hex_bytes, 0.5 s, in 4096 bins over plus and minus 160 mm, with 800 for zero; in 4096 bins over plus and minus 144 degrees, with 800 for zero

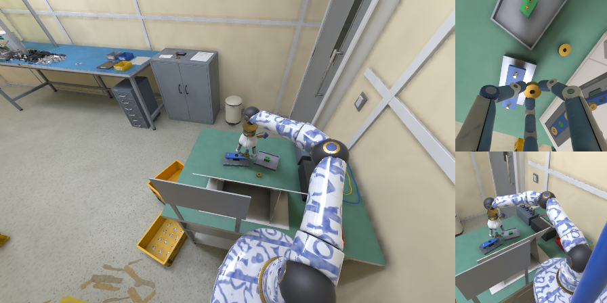R 101 656 560, 0 100 1, -29 1 -96, 23, tips 0 -17 145, 17 12 146, -18 8 146. Base. Head 11 49. Camera 767, 0 75 66, 100 0 0

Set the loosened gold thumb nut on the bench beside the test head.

90CA369D08007FBA9EF25800800800800800800800800800800800800800800
